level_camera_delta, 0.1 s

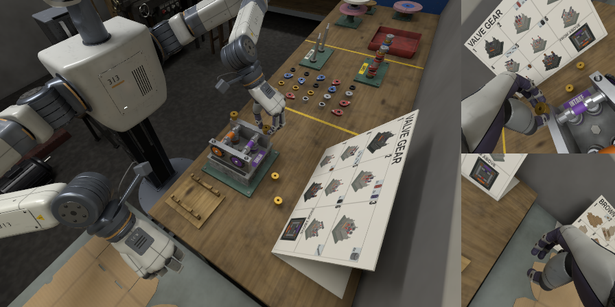R -170 520 112, 0 100 0, 83 0 -56, 24, tips 15 27 124, 23 66 126, 7 67 125, -9 40 66, -21 39 59. L 79 493 460, 0 100 0, -82 0 58, 17, tips 17 -30 124, 24 -62 125, 6 -62 125, -10 -41 64, -21 -39 58. Camera 657, -5 80 60, 100 6 0

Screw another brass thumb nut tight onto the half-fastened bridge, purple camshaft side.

R500500500500500500501t500500500i500500500m500500500l500500499 L501500500500513500484t504467485i497518493m499514493r500500497l501500497
